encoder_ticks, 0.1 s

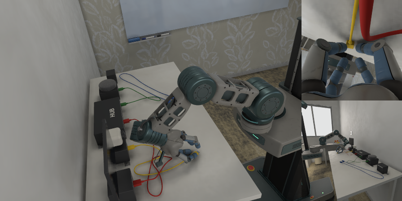R joints -37 40 56 85 50 87 59, 423 20 33, -75 1 -66, -24 -93 27, 35, tips 0 -28 157, 25 0 158, 0 26 158, -26 0 158. Torso joints 574. Base. Camera 705 646 778, -18 -80 -57, -94 31 -13
1627,2505,2682,3012,2615,3043,2722,35,0,-28,157,25,0,158,0,26,158,-26,0,158,574,0,0,2048

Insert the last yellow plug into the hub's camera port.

1582,2530,2678,3011,2639,3016,2755,33,0,-26,157,26,0,157,0,26,158,-26,0,157,574,0,0,2048
